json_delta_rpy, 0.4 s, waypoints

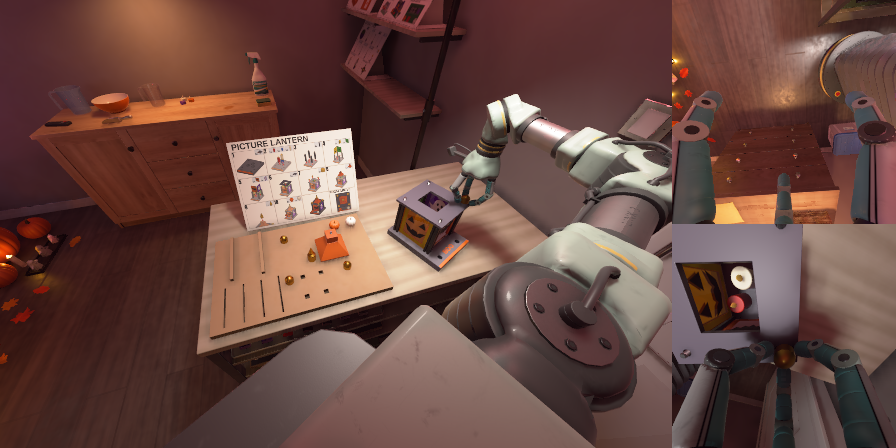R 263 -709 181, -1 0 -100, -51 -86 1, 28, tips 0 -22 146, 19 11 146, -19 11 146. L 308 502 277, 0 0 -100, 0 -100 0, 142, tips 0 82 147, 71 -41 147, -71 -41 147. Base. Head -40 46. Camera 85 -53 646, 53 -45 -72, -65 -76 0

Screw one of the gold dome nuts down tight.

{"right": {"position": {"x": -0.4, "y": -0.7, "z": -0.5}, "rotation": {"roll": 0.1, "pitch": 0.1, "yaw": 27.8}, "grip": 0.06, "thumb": {"thumb_x": 0.0, "thumb_y": 5.3, "thumb_z": 0.0}, "index": {"index_x": -0.7, "index_y": -0.6, "index_z": 0.1}, "middle": {"middle_x": 5.1, "middle_y": -2.5, "middle_z": 0.0}}, "left": {"position": {"x": -0.3, "y": 0.0, "z": 0.1}}, "base": {"forward": 0.0, "left": 0.1, "turn_left": 0.0}}
